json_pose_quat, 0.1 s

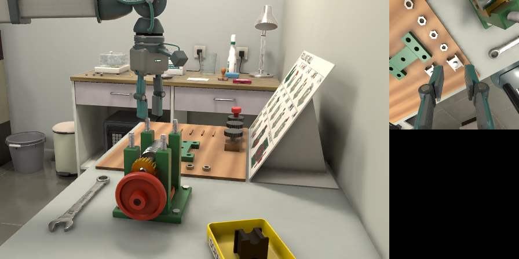R 729 194 150, 0 0 -100, -56 -83 0, 30. Base. Camera 931 -569 336, -13 95 -28, 99 14 3
{"arm": {"position": [0.729, 0.194, 0.150], "rotation": [0.001, 0.957, -0.291, 0.001], "gripper": 0.030}, "base": [0.000, 0.000, 0.000]}

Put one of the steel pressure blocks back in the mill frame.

{"arm": {"position": [0.714, 0.244, 0.107], "rotation": [0.001, 0.990, -0.138, 0.001]}}
